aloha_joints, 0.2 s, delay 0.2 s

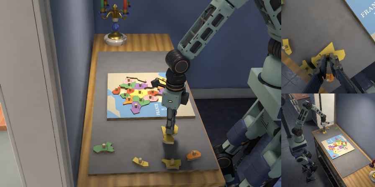R joints -22 35 -7 109 6 36 38, 478 137 894, 0 0 -100, -45 -90 0, 10. Torso joints 385. Base. Camera 681 1034 1650, -8 -83 -55, -100 8 3
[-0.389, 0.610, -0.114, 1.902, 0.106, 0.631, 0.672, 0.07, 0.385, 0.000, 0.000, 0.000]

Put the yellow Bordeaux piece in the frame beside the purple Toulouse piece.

[-0.077, 0.547, 0.010, 1.994, -0.013, 0.602, 0.065, 0.00, 0.385, 0.000, 0.000, 0.000]
